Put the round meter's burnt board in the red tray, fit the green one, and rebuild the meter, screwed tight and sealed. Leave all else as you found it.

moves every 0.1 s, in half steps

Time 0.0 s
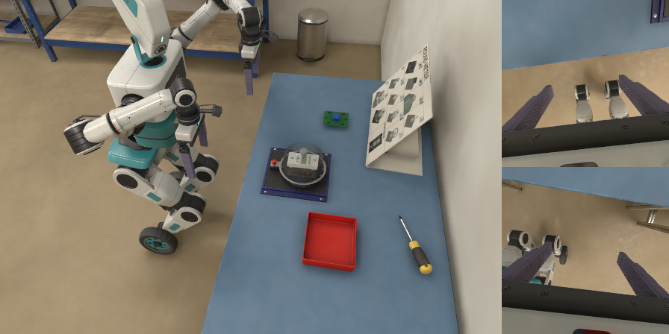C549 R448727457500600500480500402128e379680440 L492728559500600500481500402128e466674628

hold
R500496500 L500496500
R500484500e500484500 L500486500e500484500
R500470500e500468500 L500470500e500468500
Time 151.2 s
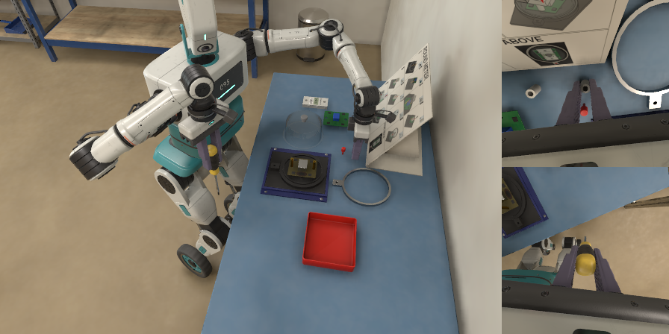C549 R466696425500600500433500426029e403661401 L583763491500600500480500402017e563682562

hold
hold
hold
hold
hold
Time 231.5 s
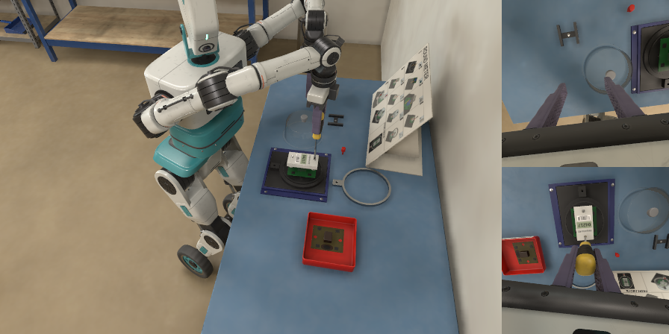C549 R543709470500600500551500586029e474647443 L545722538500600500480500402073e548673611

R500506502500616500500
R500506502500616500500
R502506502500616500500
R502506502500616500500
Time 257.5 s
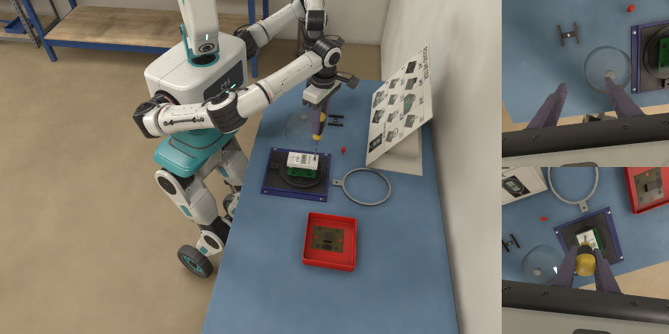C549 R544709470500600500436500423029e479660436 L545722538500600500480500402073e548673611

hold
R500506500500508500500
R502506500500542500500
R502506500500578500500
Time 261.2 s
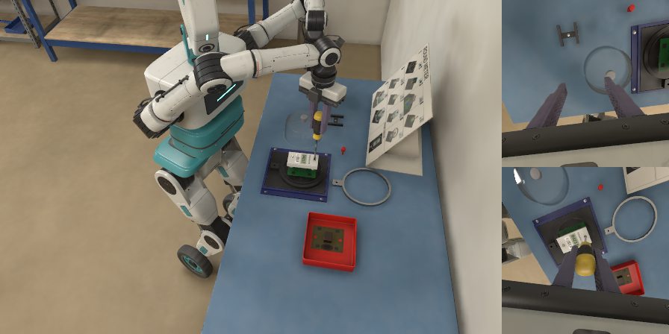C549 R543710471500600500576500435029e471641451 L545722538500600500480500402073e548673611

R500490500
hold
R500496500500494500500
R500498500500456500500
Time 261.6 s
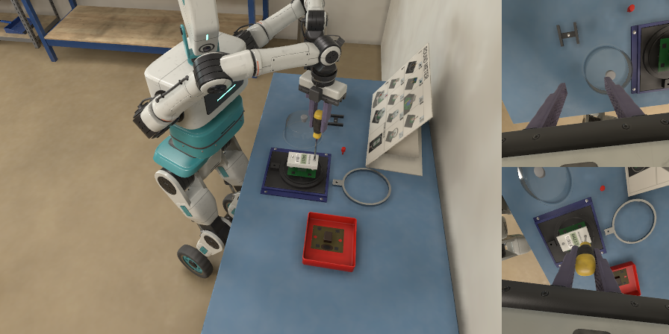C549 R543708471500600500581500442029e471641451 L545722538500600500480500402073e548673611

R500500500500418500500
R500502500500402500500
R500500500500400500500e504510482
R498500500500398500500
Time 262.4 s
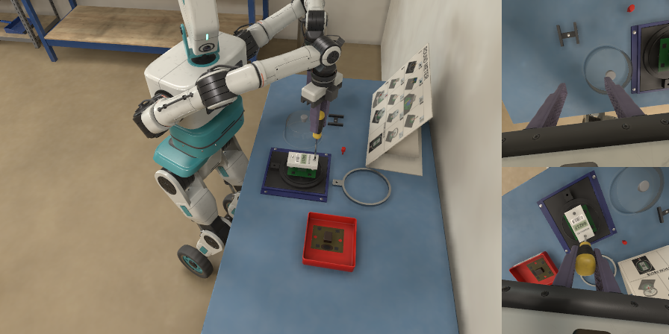C549 R543709471500600500567500574029e474647443 L545722538500600500480500402073e548673611

R500514500500480500500
R500510500
hold
hold
R500506500502538500500
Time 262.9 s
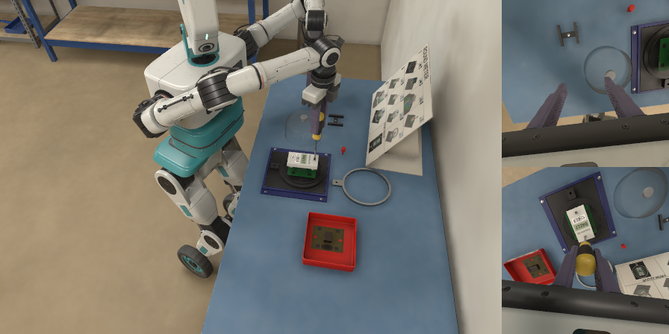C549 R543710471500600500564500577029e474648442 L545722538500600500480500402073e548673611

R500506500502574500500
R502506502500588500500e492484518
R502506502500588500500
R502506502500568500500
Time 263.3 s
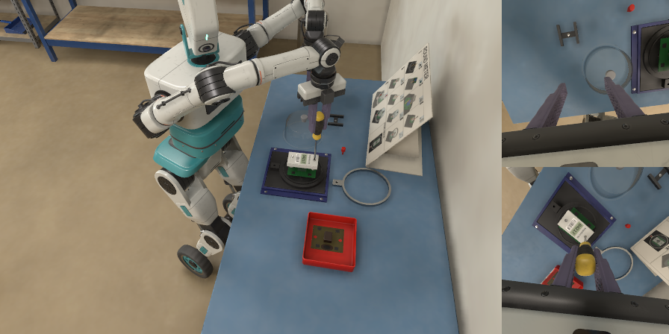C549 R543710471500600500596500529029e472645445 L545723538500600500480500402073e548673611

R502506500500546500500
R502506500500536500500
R502506500500534500500
R502506500500534500500
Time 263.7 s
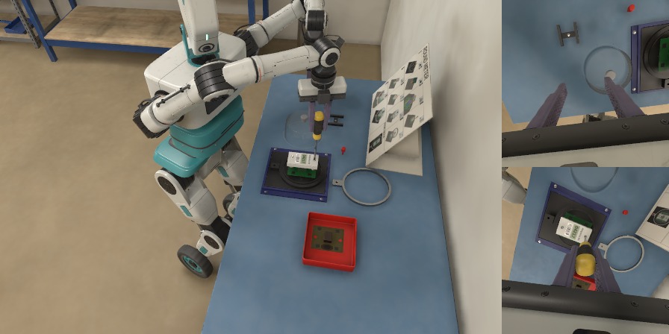C549 R543710471500600500600500503029e472644446 L545722538500600500480500402073e548673611

R502506500502536500500
R502506500502536500500
R500506500500534500500
R500506502500534500500
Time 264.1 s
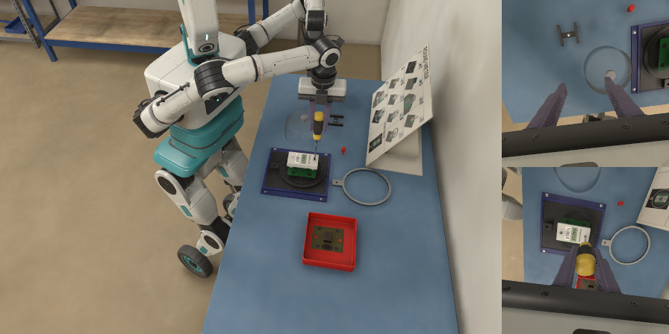C549 R543710471500600500598500480029e472643447 L545722538500600500480500402073e548673611

R502506500500536500500
R500500500500496500500
hold
hold
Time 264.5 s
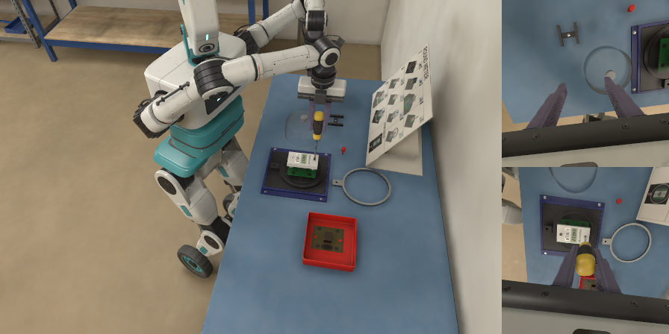C549 R543710471500600500597500477029e472642447 L545723538500600500480500402073e548673611

hold
hold
hold
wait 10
R502502500500544500500
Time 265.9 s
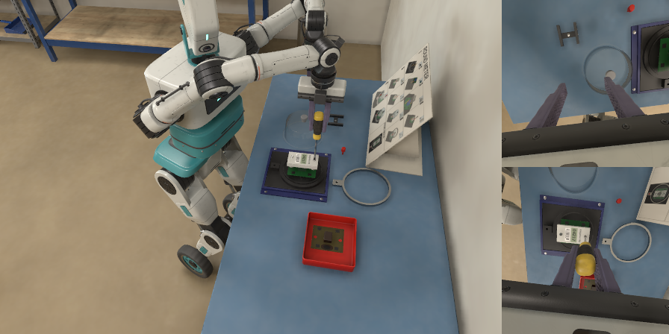C549 R543710471500600500596500472029e472642447 L545722538500600500480500402073e548673611

R502504500500580500500
R502504500500560500500
R502504498500522500500
R500502498500494500500
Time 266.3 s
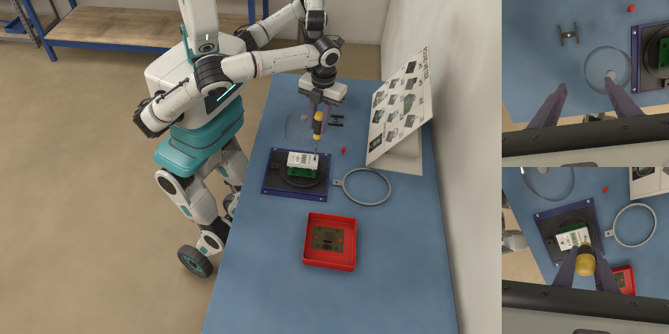C549 R543710471500600500583500444029e471641450 L545722538500600500480500402073e548673611

R500500498500478500500
R500494500500482500500
R500490500500492500500
R500492500
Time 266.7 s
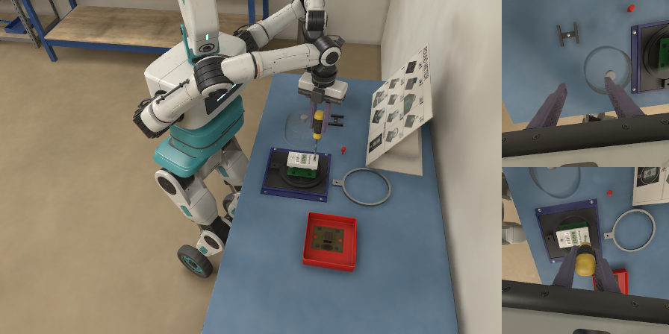C549 R543708471500600500588500453029e471642449 L545722538500600500480500402073e548673611

hold
hold
R500480500500454500500
R496464500500406500500
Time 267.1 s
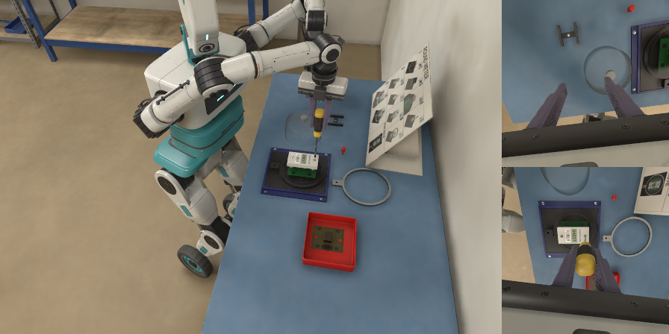C549 R543705471500600500597500476029e472642449 L545722538500600500480500402073e548673611

R474468504500392500500
R452478508500390500500
R442486510500390500500e464486460
R442496510500390500500e468492458
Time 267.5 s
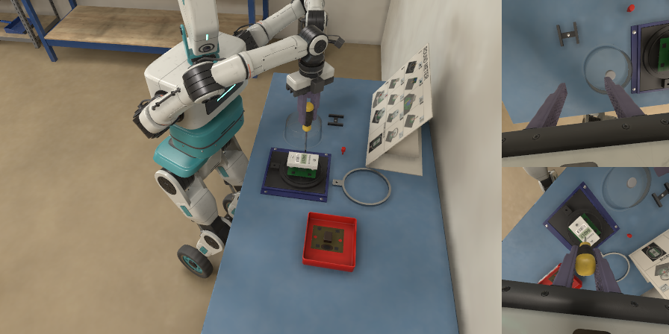C549 R533701473501600500583500556029e466640441 L545722538500600500480500402073e548673611

R444500510500390502500e474502456
R448500508500390502500
R468500506500390502500
R490500502500390502500
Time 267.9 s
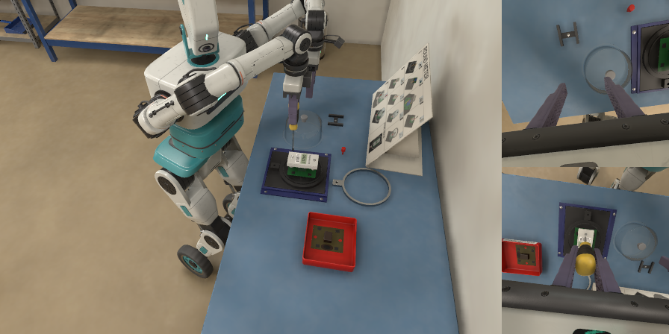C549 R524701474500600500512500599029e462642432 L545722538500600500480500402073e548673611

R500500500500392502500
R500500498500392500500e512524486
R500500498500390500500
R500500500500390500500
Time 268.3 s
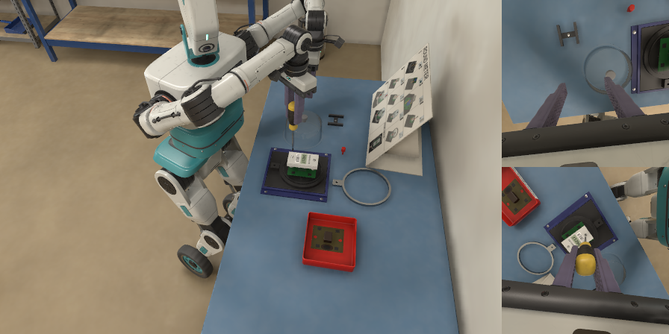C549 R524701474500600500434500576029e466648429 L545722538500600500480500402073e548673611

R502500500500390500500
R502500500500390500500e512522494
R500500500500390500500e508510498
R500500502500390500500e504502500
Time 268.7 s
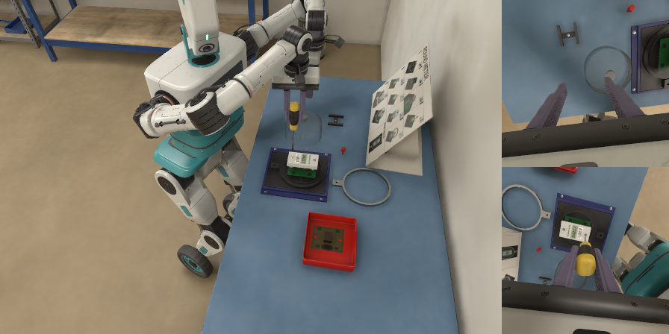C549 R525701474500600500400500501029e468653427 L545722538500600500480500402073e548673611

R502500502500390500500
R502500500498390500500e502500504
R500500500498390500500e498496504
R500498502500390500500e496494502
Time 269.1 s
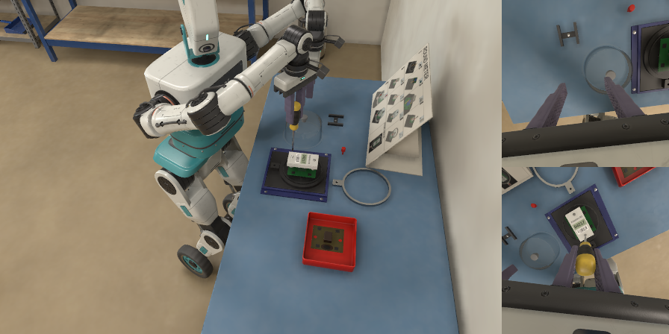C549 R525701474500600500433500426029e469653428 L545723538500600500480500402073e548673611

R500500502500390500500e502500500
R500500500500390500500e500498500
R500500500498388500500
R500498500498396500500e508514498
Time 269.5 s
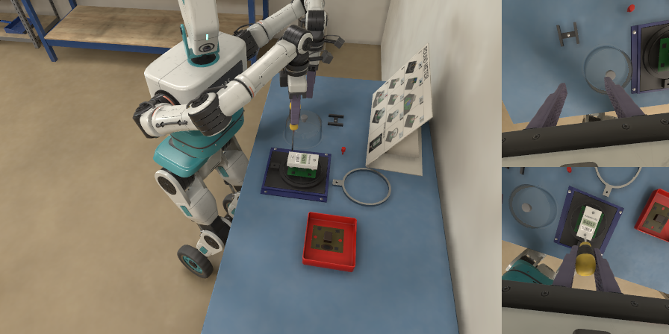C549 R525701474500600500511500401029e469654428 L545722538500600500480500402073e548673611

R500500502500436500500
hold
hold
R500500500500500500500
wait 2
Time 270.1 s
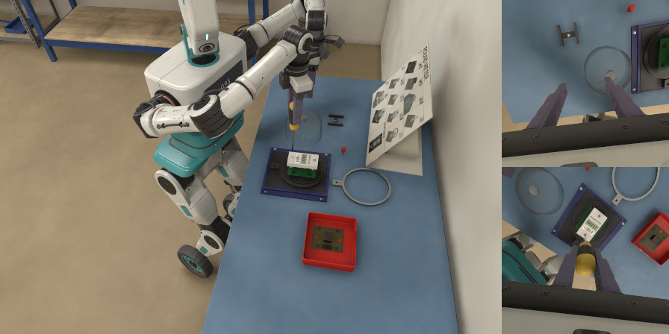C549 R525702474500600500529500404029e470655427 L545722538500600500480500402073e548673611

R500512500500482500500
R498524502500464500500
R500526502500462500500
R500524500500468500500
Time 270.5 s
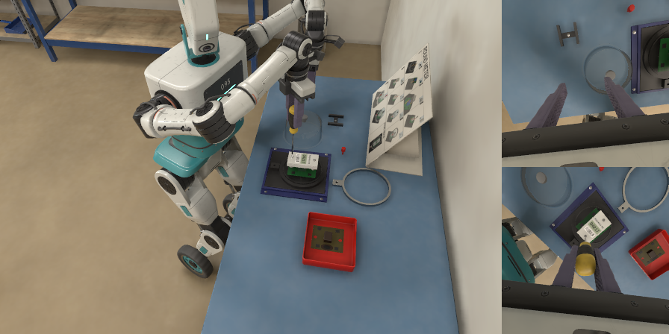C549 R525706475500600500550500413029e471659426 L545722538500600500480500402073e548673611

R500522500500480500500
R500518500500500500500
R500510500500546500500e494490500
R500508500500588500500e488480502
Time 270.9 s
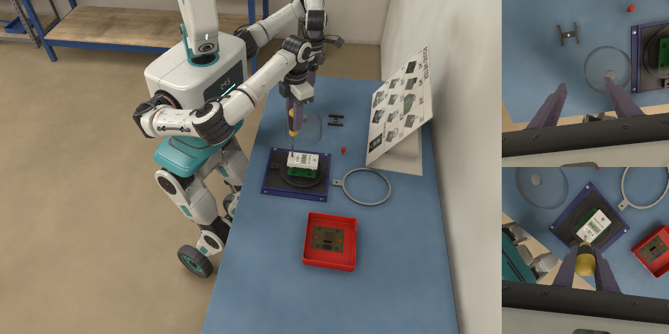C549 R525708475501600500534500406029e471659425 L545722538500600500480500402073e548673611

R500508500500606502500e488480504
R500508500502610502500e488480504
R500508500502612500500e488480504
R500508500502612500500e488478506
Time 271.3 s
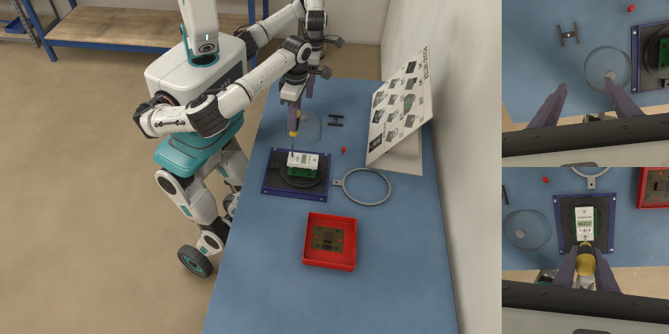C549 R525709474500600500453500412029e468654426 L545722538500600500480500402073e548673611

R500506500502610500500e488476508
R500506500502602500500
R500506500502564500500
R500506502500524500500
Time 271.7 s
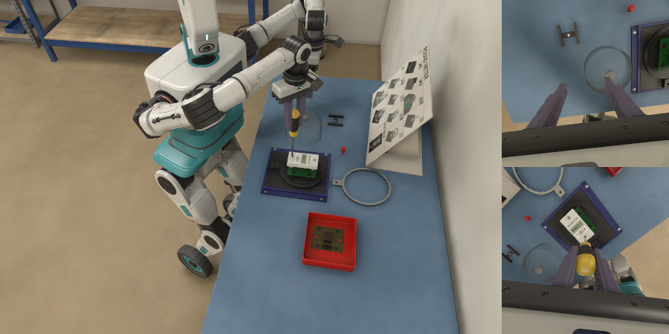C549 R525709474500600500412500453029e466650428 L545722538500600500480500402073e548673611

hold
hold
hold
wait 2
R500506500502546500500
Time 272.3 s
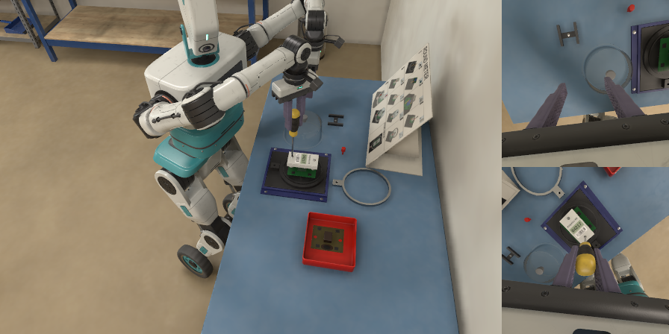C549 R525709474500600499409500458029e466650428 L545722538500600500480500402073e548673611

R500506500502592500500e488478510
R500506502502608500500
R500506502500610500500
R500506502502610500500e486472518
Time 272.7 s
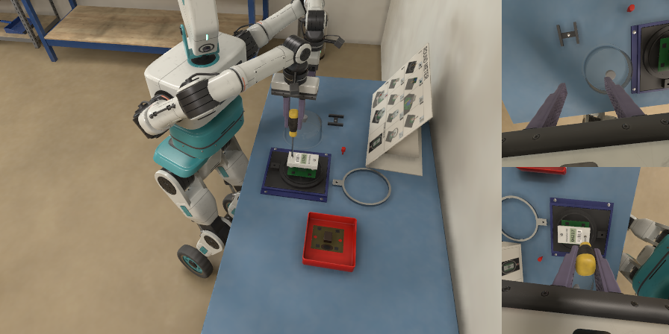C549 R525709474500600499407500536029e463644431 L545722538500600500480500402073e548673611

R500506500502610500500
R500506502500610500500
R500506502500610500500e484470526
R500506502500610500500
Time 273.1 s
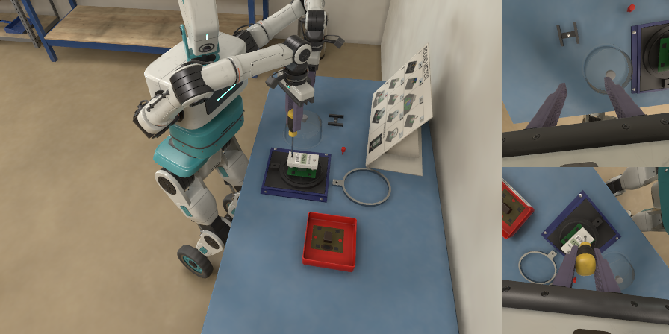C549 R524709474500600500464500593029e460638436 L545722538500600500480500402073e548673611

R500506502500610500500
R500506502500610500500e484472534
R500506502500610500500
R500506502500610500500
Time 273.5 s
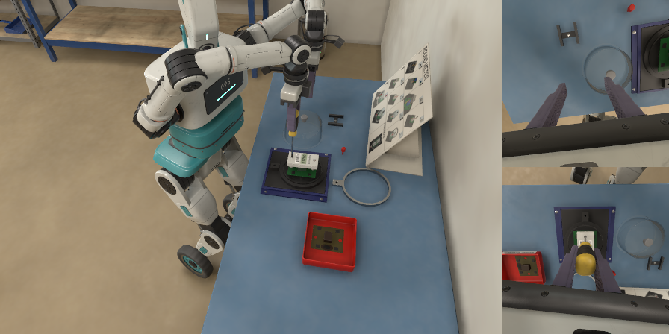C549 R524709474500600500545500590029e457632443 L545722538500600500480500402073e548673611

R502506502500610500500
R502506502500610500500e494488522
R502506502498610500500e500496510
R502506502500610500500e500498504
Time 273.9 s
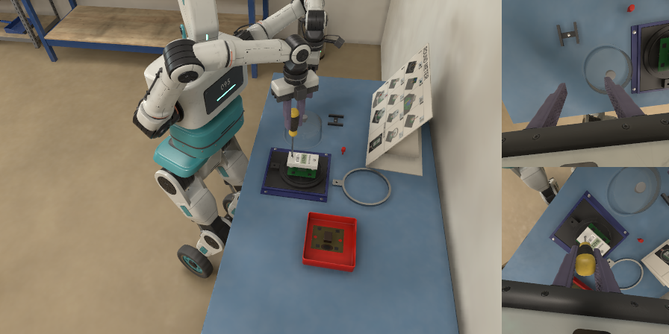C549 R525709475500600500596500528029e455629448 L545722538500600500480500402073e548673611

R502506500500610500500e502500498
R502506500500610500500e502502498
R500506500500602500500e498498506
R500506500500564500500
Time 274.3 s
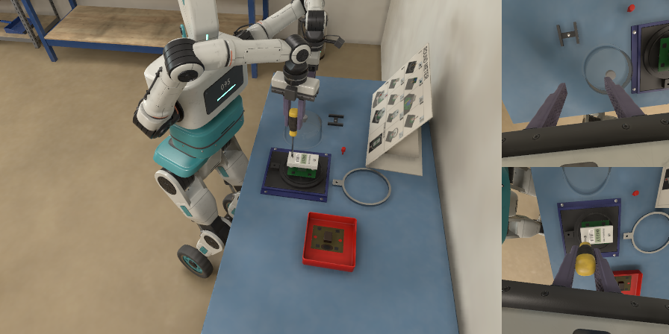C549 R525709475500600500589500454029e455629448 L545723538500600500480500402073e548673611

R500506500500524500500
hold
hold
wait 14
R500498500500492500500
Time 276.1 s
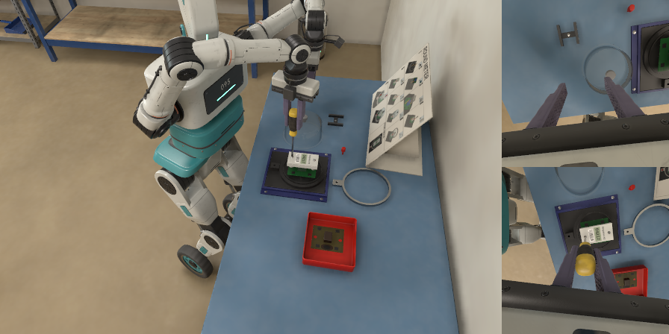C549 R525709475500600500587500450029e455629449 L545722538500600500480500402073e548673611

R502492500500478500500
R500490500500442500500
R498494500500406500500
R498498500500392500500
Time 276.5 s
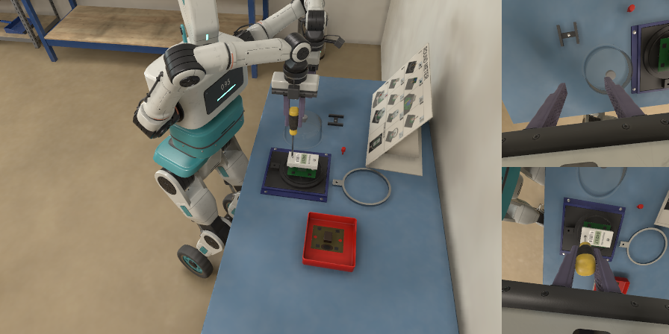C549 R525707475500600500600500491029e456631444 L545722538500600500480500402073e548673611

R500500500500390500500
R500500500500388500500
R498500498500388500500e512524472
R498500498500388500500
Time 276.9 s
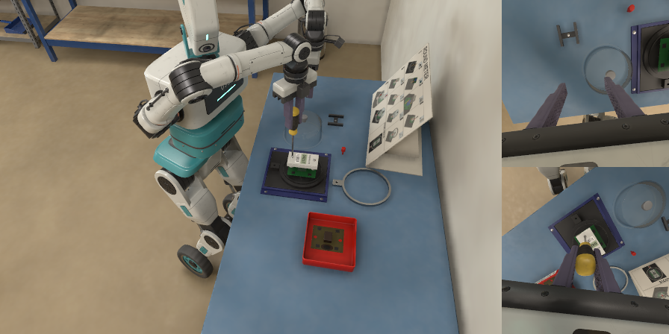C549 R524707475500600500572500569029e460637436 L545722538500600500480500402073e548673611

R500500500500388500500
R500500498500388500500
R500500498500388500500
R500500498500388500500e512526482
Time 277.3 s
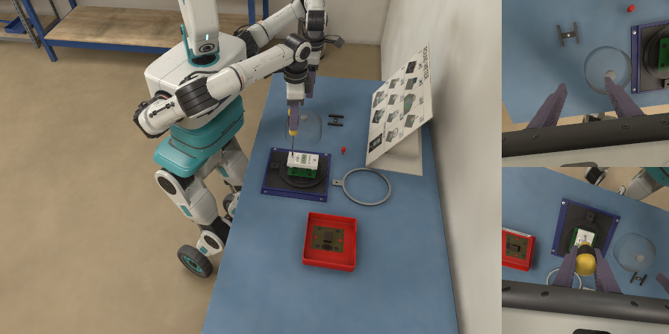C549 R524707474500600500494500600029e463644431 L545722538500600500480500402073e548673611

R500500498500388500500
R500500500500388500500
R502500500500388500500
R502500498500388500500e514524490
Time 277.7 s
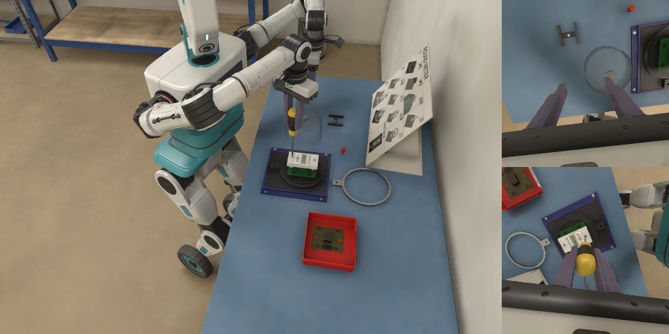C549 R524707474500600500421500561029e466651427 L545722538500600500480500402073e548673611

R502500498500388500500
R500500500500388500500
R502500502500388500500
R502500502500388500500
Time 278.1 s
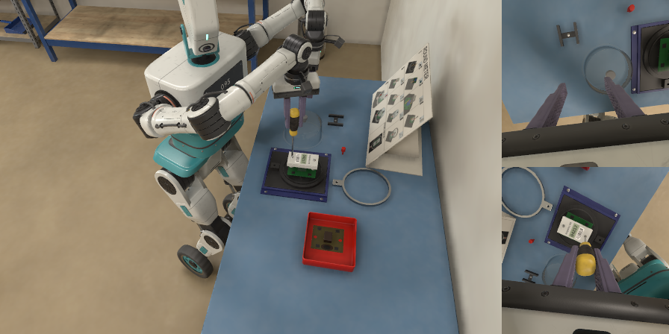C549 R525707474500600500402500480029e469656425 L545722538500600500480500402073e548673611

R500500500498388500500e508512500
R500500500498386500500e500496504
R500500502500394500500
R502508502500436500500
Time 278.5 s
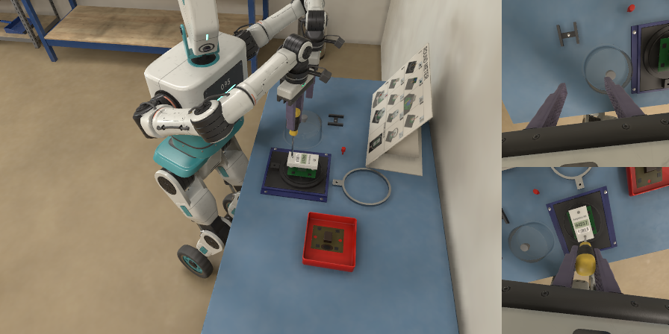C549 R525707474500600500450500413029e471659425 L545722538500600500480500402073e548673611

R500514500500486500500
R500510500500544500500
R500506500500592500500e488478502
R500506498500612500500
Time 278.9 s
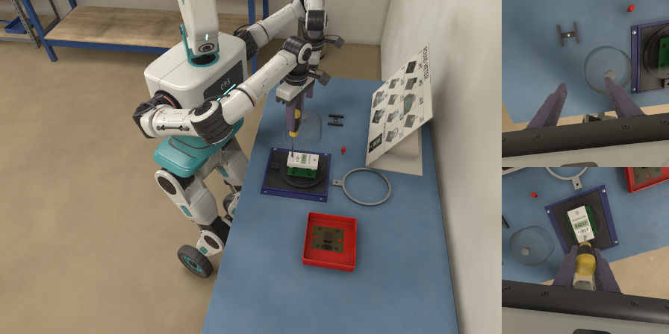C549 R525709474500600500430500429029e470657425 L545722538500600500480500402073e548673611

R498506498500616500500
R498506500500616500500
R498506500500616500500e484472508
R498506500500616500500
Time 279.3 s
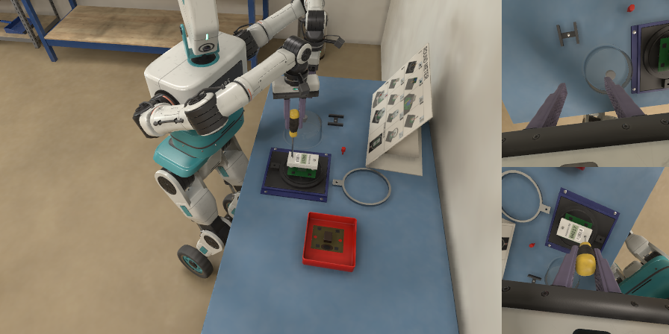C549 R525709474500600500400500508029e467652427 L545723538500600500480500402073e548673611

R500506500500616500500
R500506500500616500500e484470514
R500506502500618500500
R498506502500618500500
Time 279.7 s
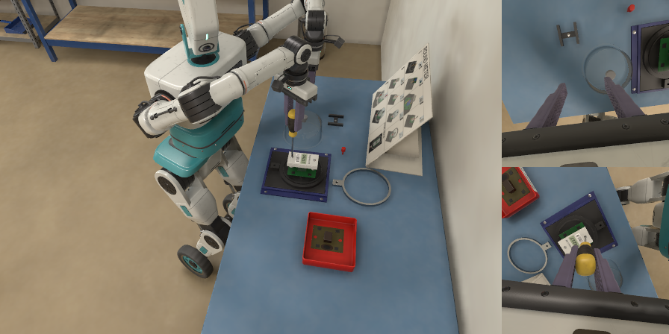C549 R524709474500600500443500582029e464645430 L545722538500600500480500402073e548673611

R500506502500616500500
R500506502500616500500
R500506502500616500500
R500506502500616500500
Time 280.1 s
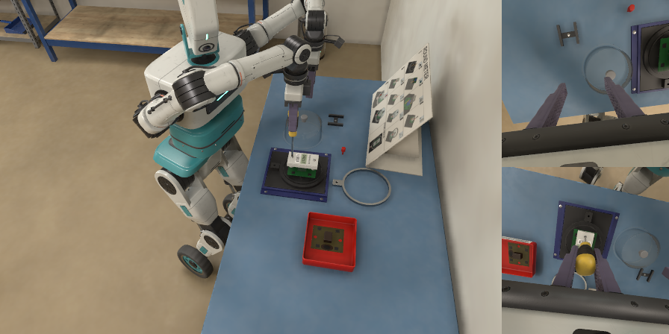C549 R524709474500600500526500597029e461640434 L545722538500600500480500402073e548673611

R502506502500616500500
R502506502500616500500
R502506502500616500500e484470538
R502506502500616500500
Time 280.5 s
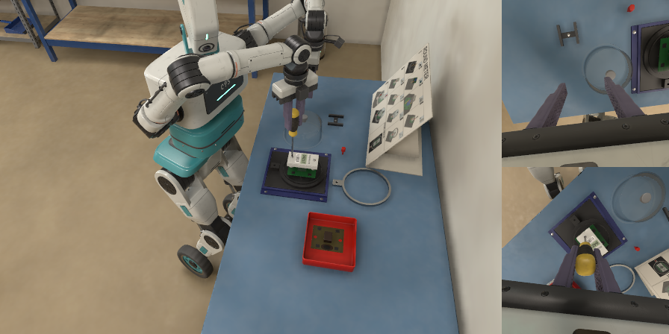C549 R525709475500600500591500542029e458634441 L545722538500600500480500402073e548673611

R502506502500618500500
R502504500500618500500
R502504500500608500500
R502504500500568500500
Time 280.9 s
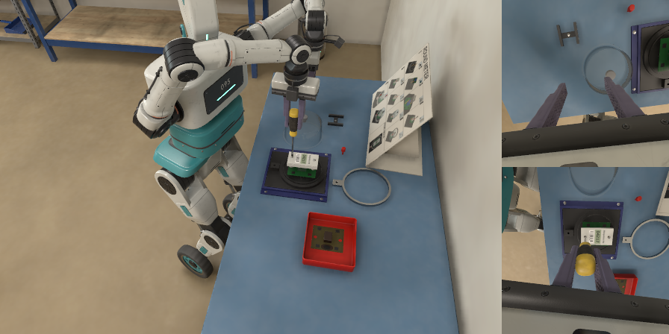C549 R525709475500600500591500459029e455629449 L545722538500600500480500402073e548673611

hold
R500504500
R500504500500502500500
hold
R500504500500500500500
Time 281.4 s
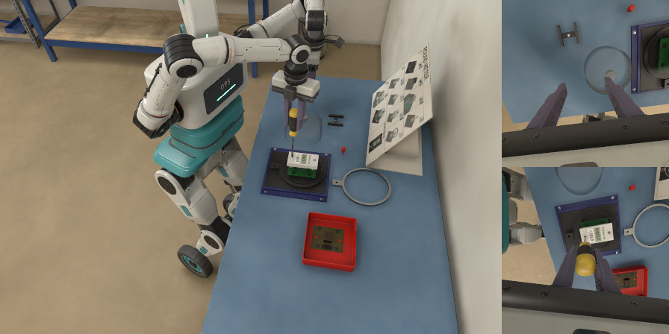C549 R525709475500600500587500450029e455628451 L545722538500600500480500402073e548673611

R500498500500494500500
R500492500500480500500
R500490500500442500500
R498494500500406500500
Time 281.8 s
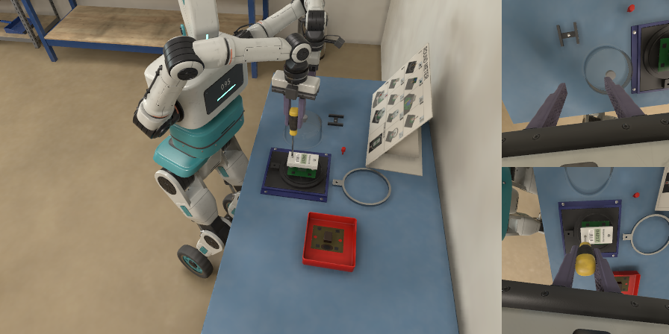C549 R525708475500600500596500471029e455629448 L545722538500600500480500402073e548673611

R498498500500392500500
R498500498500388500500
R498500498500388500500
R500500500500388500500
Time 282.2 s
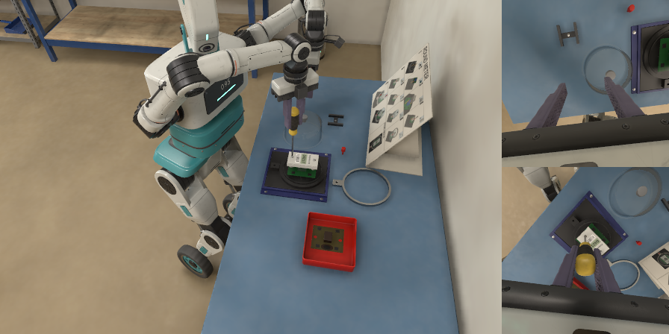C549 R524707474500600500585500552029e458635439 L545722538500600500480500402073e548673611

R500500500500388500500
R500500498500388500500
R498500498500388500500e512526476
R498500498500388500500
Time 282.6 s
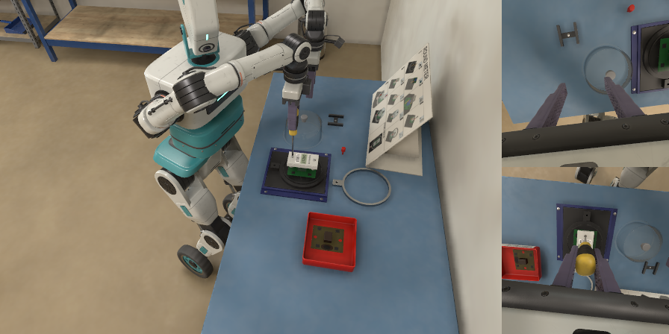C549 R524707474500600500516500599029e462641433 L545722538500600500480500402073e548673611

R500500500500388500500
R500500498500388500500
R502500498500388500500e514526486
R502500500500388500500
